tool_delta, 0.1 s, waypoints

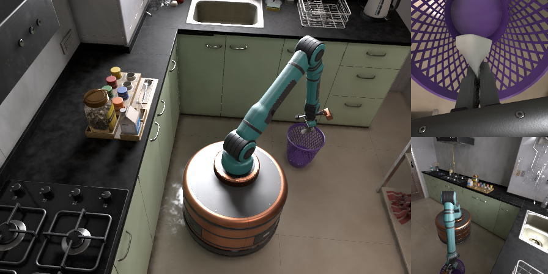R 737 1638 1599, 14 99 2, -15 0 99, 4. Base. Camera 1953, 1 73 68, 100 -2 0

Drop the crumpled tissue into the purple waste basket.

R500500500500500500540 B500500499
